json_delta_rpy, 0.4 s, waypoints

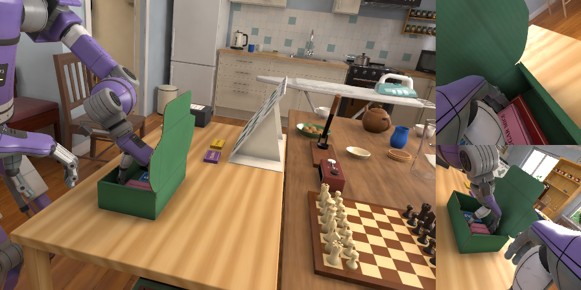R 461 -284 913, 18 20 -96, 64 72 27, 52, tips 15 13 125, 21 80 125, 4 80 125, -13 81 122. L 535 -70 816, 1 0 -100, -100 -7 -1, 86, tips 15 4 124, 21 -97 125, 4 -97 126, -13 -99 121. Base. Camera 879 -705 1230, -22 91 -36, 96 27 11

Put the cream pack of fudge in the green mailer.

{"right": {"position": {"x": 0.0, "y": 0.0, "z": 0.1}, "thumb": {"thumb_x": 0.1, "thumb_y": -0.1, "thumb_z": 0.0}, "index": {"index_x": 0.0, "index_y": -0.2, "index_z": -0.1}, "middle": {"middle_x": 0.0, "middle_y": -0.7, "middle_z": 0.0}, "ring": {"ring_x": 0.0, "ring_y": -0.4, "ring_z": 0.0}}, "left": {"position": {"x": -4.7, "y": 1.7, "z": 45.6}, "thumb": {"thumb_x": -0.1, "thumb_y": 0.0, "thumb_z": 0.0}, "index": {"index_x": -0.1, "index_y": -0.2, "index_z": 0.0}, "middle": {"middle_x": 0.1, "middle_y": -0.2, "middle_z": 0.0}, "ring": {"ring_x": 0.1, "ring_y": -0.2, "ring_z": 0.0}}, "base": {"forward": 0.0, "left": -0.2, "turn_left": 0.0}}
